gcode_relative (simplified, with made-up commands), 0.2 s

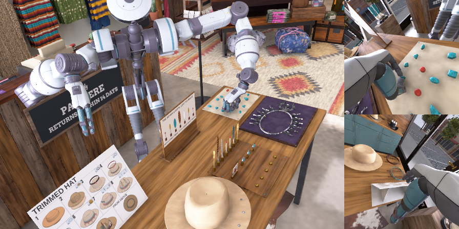R 720 -325 388, 0 0 -100, 100 0 0, 119, tips 21 -14 152, 30 130 154, 6 130 155. L 383 484 4, 0 0 -100, -23 97 0, 0, tips 24 -43 133, 27 -70 136, 8 -55 85. Base. Camera 1797 -195 1067, -81 17 -56, 27 96 -10

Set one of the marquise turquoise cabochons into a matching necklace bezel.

T2 G91 G1 X6.6 Y2.6 Z15.7 A0.0 B0.0 C2.2 S0.0
